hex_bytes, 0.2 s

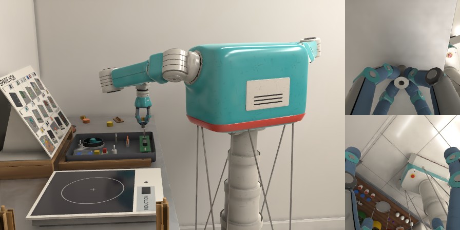R 379 369 1900, 0 100 -1, 8 -1 -100, 126, tips 0 -73 123, 72 0 123, 0 72 123, -72 0 123. L -142 467 1773, 0 100 0, 64 0 77, 12, tips 0 12 123, 14 0 123, 0 -14 123, -12 0 123. Base. Camera 1296, 0 24 97, 100 0 0

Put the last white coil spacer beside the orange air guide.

800800800800800800000800800800800800800800800800800800800800800800800800800FFF8008008007F78007EF80080080080A8007F4800800800
